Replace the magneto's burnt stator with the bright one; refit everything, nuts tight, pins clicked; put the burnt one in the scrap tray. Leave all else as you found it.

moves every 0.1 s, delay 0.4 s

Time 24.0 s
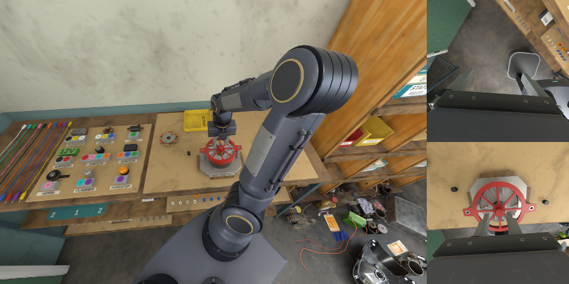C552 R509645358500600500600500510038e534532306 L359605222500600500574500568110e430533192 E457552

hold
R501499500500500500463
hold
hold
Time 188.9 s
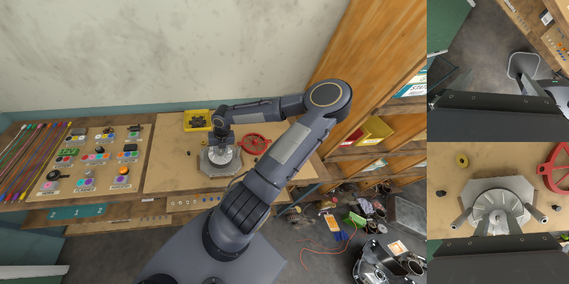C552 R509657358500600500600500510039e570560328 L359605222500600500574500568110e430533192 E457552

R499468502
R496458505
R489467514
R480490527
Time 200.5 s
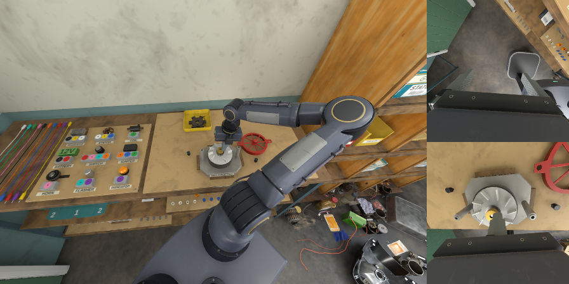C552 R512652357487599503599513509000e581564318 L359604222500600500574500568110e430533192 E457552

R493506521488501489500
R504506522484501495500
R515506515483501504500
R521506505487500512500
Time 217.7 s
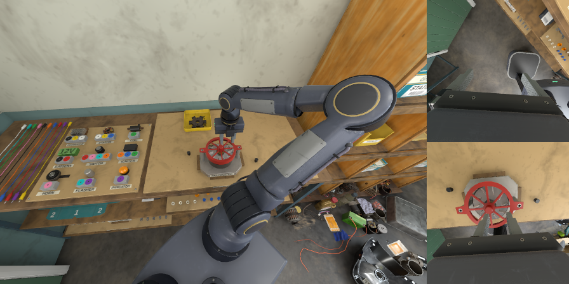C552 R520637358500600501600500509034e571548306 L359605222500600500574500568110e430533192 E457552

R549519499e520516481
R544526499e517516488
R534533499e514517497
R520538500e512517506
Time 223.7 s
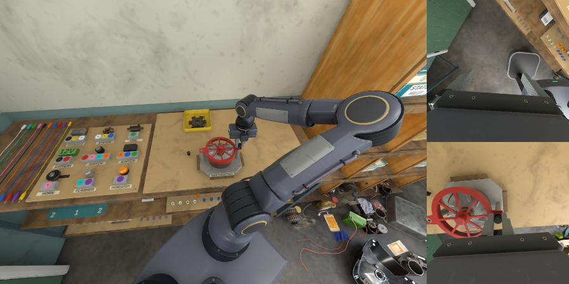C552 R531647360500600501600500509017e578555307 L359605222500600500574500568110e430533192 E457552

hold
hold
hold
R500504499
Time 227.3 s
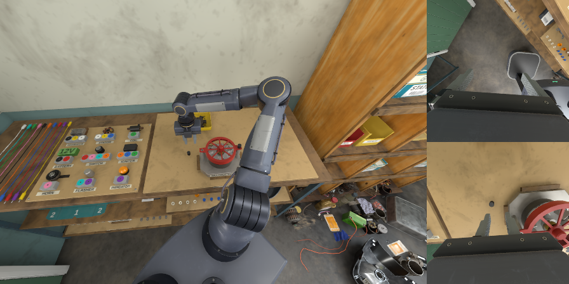C552 R471653368500600500600499509033e546575354 L359605222500600500574500568110e431533192 E457552

hold
hold
R501499500
hold
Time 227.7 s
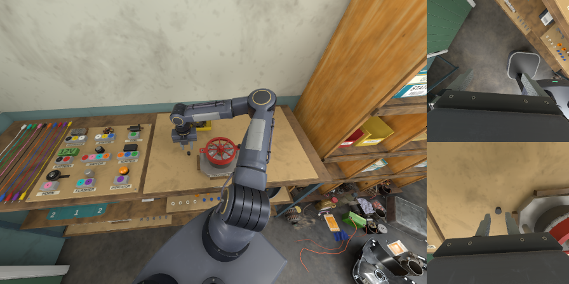C552 R467665368500600500600500509033e543588360 L359605222500600500574500568110e430533192 E457552

R501502500
R501509499
R501517498e501520505
R500521498e503526506
R500519499e501523505
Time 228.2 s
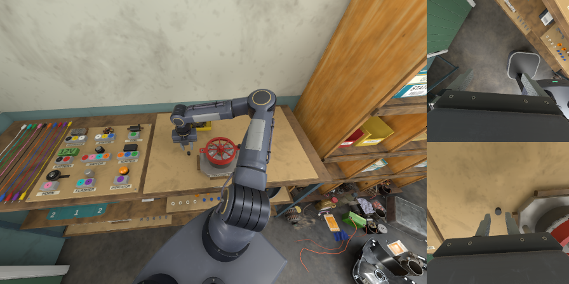C552 R467665368500600501600500509033e543588360 L359605222500600500574500568110e430533192 E457552

R500515499e500513503
R501510499
R501505499
hold
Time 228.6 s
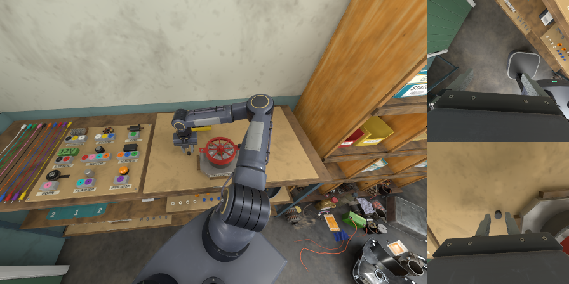C552 R467672368500600501600500509033e543594361 L359605222500600500574500568110e430533192 E457552

R500499500500500500468
hold
hold
R501499499
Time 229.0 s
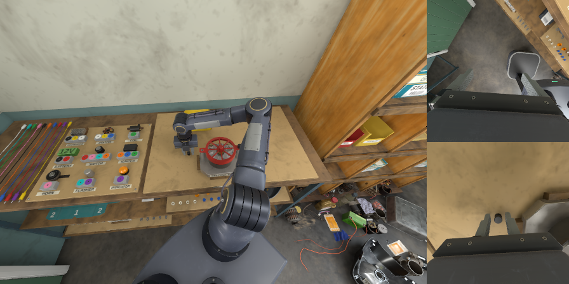C552 R467676368500600501600500509033e543598362 L359605222500600500574500568110e430533192 E457552

hold
hold
hold
R500491499
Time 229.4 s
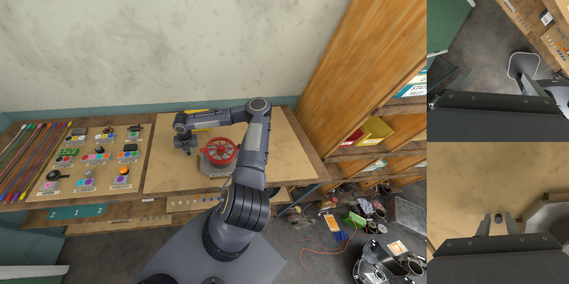C552 R467676368500600500600500509020e543598362 L359605222500600500574500568110e430533192 E457552

R501480499
R501466499
R503456498
R509451494
R516452489
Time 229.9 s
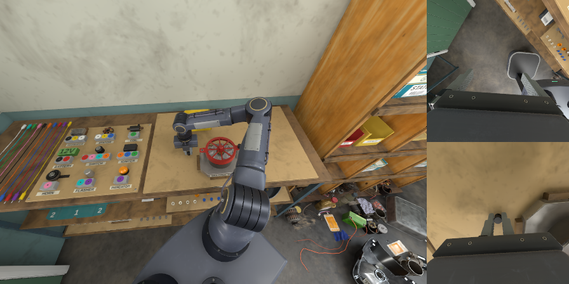C552 R467675368500600500600500509017e543597362 L359605222500600500574500568110e430533192 E457552

R524458485
R530463481
R534471479e533479475
R534478479e532484475
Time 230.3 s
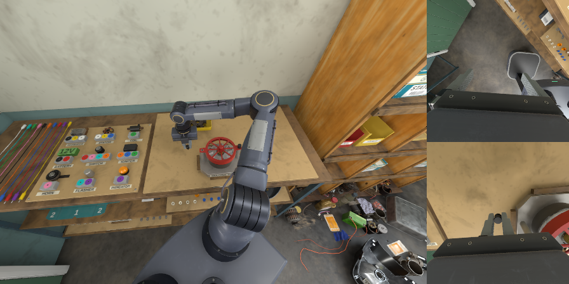C552 R469658367500600501600500509017e546588359 L359605222500600500574500568110e431533192 E457552

R526493484
R516508490
R506513495
R502507498
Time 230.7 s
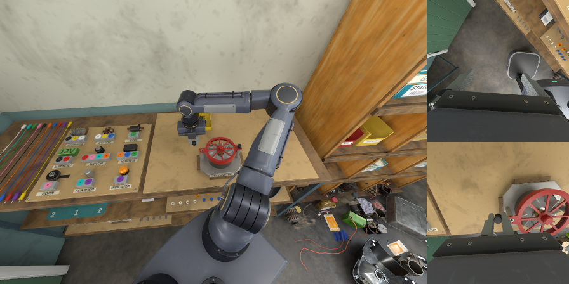C552 R480643360500600501600500509017e557576350 L359605222500600500574500568110e430533192 E457552

hold
hold
R501500500
R501502501
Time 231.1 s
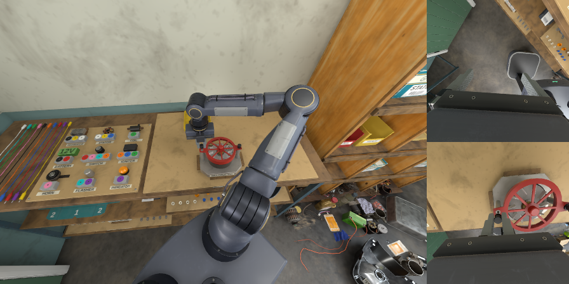C552 R487644356500600500600500509017e564575345 L359605222500600500574500568110e430533192 E457552

R501506500
R501509499
R501507499
hold
hold
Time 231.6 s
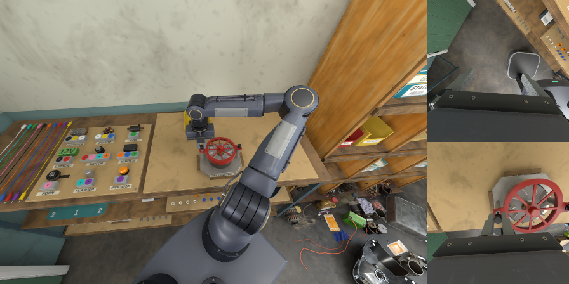C552 R487645356500600500600500509017e564576345 L359605222500600500574500568110e430533192 E457552

hold
R501506499
R501510499
R501512499
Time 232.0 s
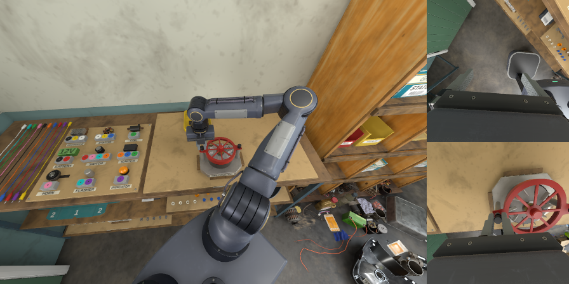C552 R487647356500600501600500509017e564576346 L359605222500600500574500568110e430533192 E457552

R501513499
R501513499
R501509499
hold
hold
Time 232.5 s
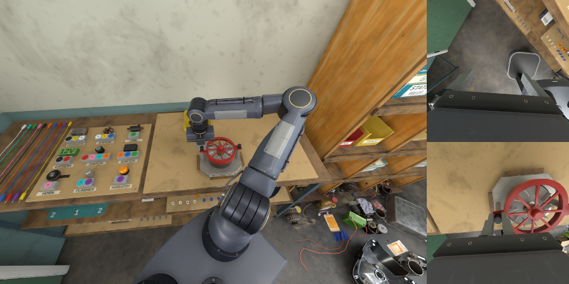C552 R487649356500600501600500509017e563577347 L359605222500600500574500568110e430533192 E457552

R501504499
R501499499
R501498499
hold
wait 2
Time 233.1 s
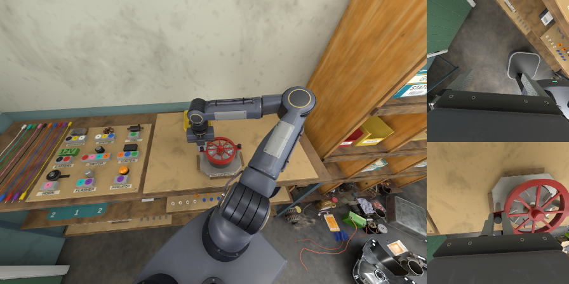C552 R487649356500600501600500509017e564577346 L359605222500600500574500568110e430533192 E457552

R501498499500500500516
hold
hold
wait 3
R500498499
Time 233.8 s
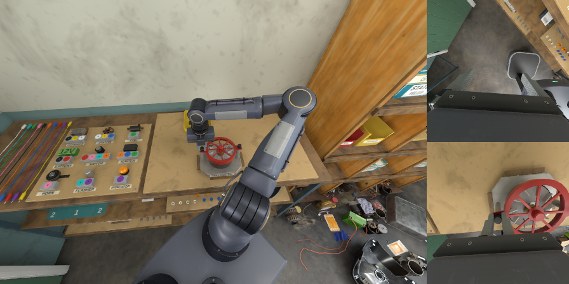C552 R487649356500600500600500509017e564577346 L359605222500600500574500568110e430533192 E457552

R499486498e501495497
R498472495e501488493
R494458487e497481491
R489452480500500500540e492477490
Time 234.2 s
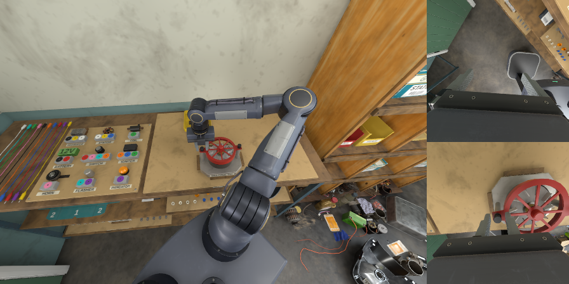C552 R487649356500600500600500509033e564577346 L359605222500600500574500568110e430533192 E457552

R485452475500500500540e488476491
R485457474500500500540e486477492
R487464477500500500540e487481493
R490474483500500500540
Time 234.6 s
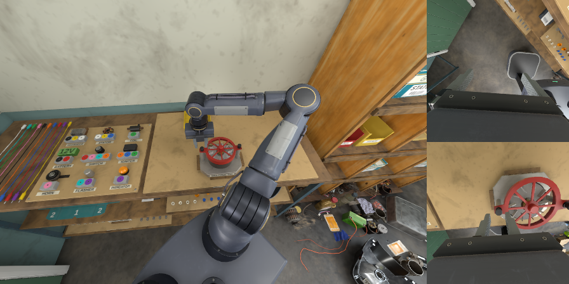C552 R486639354500600500600500509033e563573343 L359605222500600500574500568110e430533192 E457552

R495485490500500500529
hold
hold
hold
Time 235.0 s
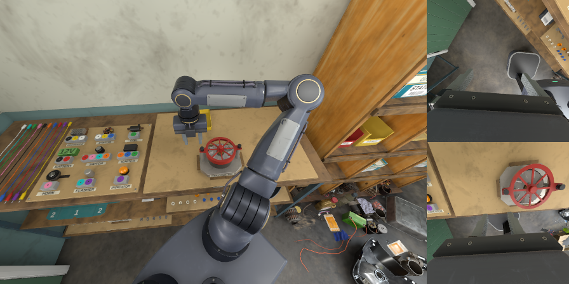C552 R480621344500600501600500509051e558563340 L359605222500600500574500568110e430533192 E457552

hold
hold
hold
hold
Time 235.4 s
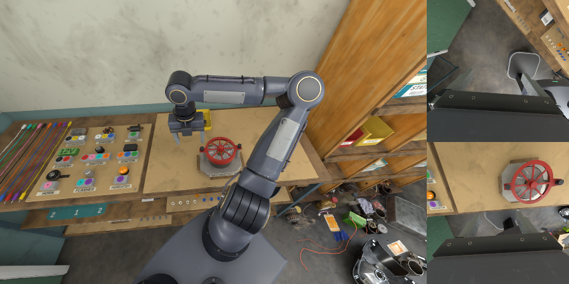C552 R478617342500600501600500509080e557561339 L359604222500600500574500568110e430533192 E457552

hold
hold
hold
hold
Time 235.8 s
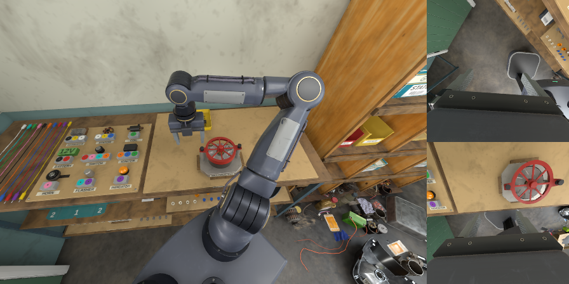C552 R478617342500600501600500509080e557561339 L359605222500600500574500568110e430533192 E457552

hold
hold
hold
hold
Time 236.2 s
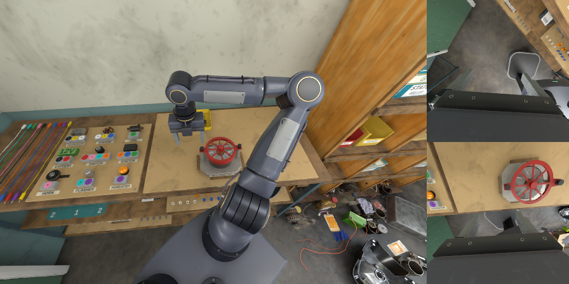C552 R478617342500600501600500509080e557561339 L359605222500600500574500568110e430533192 E457552

done
